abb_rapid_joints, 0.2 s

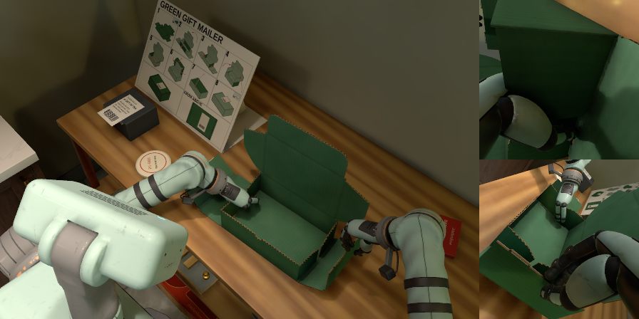R joints 61 48 -33 88 123 -96 -14, 534 -142 958, 1 4 -100, 10 99 4, 7, tips 13 29 104, 19 49 105, 4 49 106. L joints 29 31 -15 102 76 -73 -51, 549 163 836, 59 0 -81, -7 100 -5, 0, tips 10 -30 104, 17 -40 105, 2 -40 103. Torso joints 224. Base. Camera -9 -312 1865, 48 44 -76, 66 -75 -1
T_ROB_R: MoveAbsJ [61.2,47.8,-32.8,88.3,122.9,-95.7,-13.6], vmax, fine, tool0;
T_ROB_R: g_MoveTo 6.7;
T_ROB_R: Set_thumb [12.7,29.5,104.3];
T_ROB_R: Set_index [18.8,48.5,104.8];
T_ROB_R: Set_middle [4.2,49.0,106.0];
T_ROB_L: MoveAbsJ [28.9,31.4,-14.5,101.8,76.5,-72.6,-50.6], vmax, fine, tool0;
T_ROB_L: g_MoveTo 0.0;
T_ROB_L: Set_thumb [10.1,-30.5,104.1];
T_ROB_L: Set_index [16.7,-39.7,104.6];
T_ROB_L: Set_middle [1.9,-40.5,103.5];
Set_torso [224.4];
Set_base [0.0,0.0,0.0];

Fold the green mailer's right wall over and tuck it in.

T_ROB_R: MoveAbsJ [49.1,50.9,-23.8,90.0,122.8,-85.4,-17.6], vmax, fine, tool0;
T_ROB_R: g_MoveTo 33.0;
T_ROB_R: Set_thumb [12.7,15.5,104.3];
T_ROB_R: Set_index [17.8,63.5,104.8];
T_ROB_R: Set_middle [4.2,64.0,105.0];
T_ROB_L: MoveAbsJ [28.7,31.1,-14.7,100.6,76.3,-72.1,-51.9], vmax, fine, tool0;
T_ROB_L: Set_thumb [16.5,-60.0,89.8];
T_ROB_L: Set_index [15.9,-21.8,95.1];
T_ROB_L: Set_middle [4.4,-33.5,99.6];
Set_torso [223.6];
Set_base [0.0,0.1,0.0];
